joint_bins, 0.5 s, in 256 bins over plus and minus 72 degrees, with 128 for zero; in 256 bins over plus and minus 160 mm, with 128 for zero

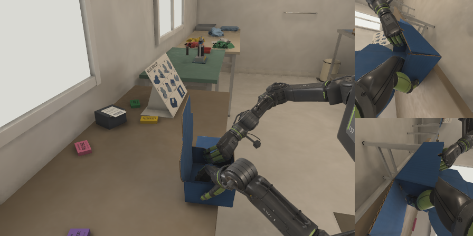R joints 67 40 -84 105 38 -34 -26, 560 -56 829, 77 -3 -64, 0 100 -5, 0, tips 12 34 124, 21 46 124, 3 45 125, -13 47 122, -28 49 109. L joints 41 34 -31 97 66 -70 -68, 562 152 843, 55 2 -83, 0 100 3, 10, tips 15 -36 122, 21 -61 124, 4 -60 125, -12 -59 121, -27 -60 109. Torso joints 342. Base. Camera 530 797 1435, 16 -88 -44, -98 -18 0

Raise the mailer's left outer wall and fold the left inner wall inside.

129 128 127 128 131 128 127 0 127 126 130 128 129 130 128 128 128 128 128 128 128 128 128 126 128 129 129 128 131 126 0 128 128 129 128 129 128 128 131 128 128 129 128 128 131 128 128 128 128 128
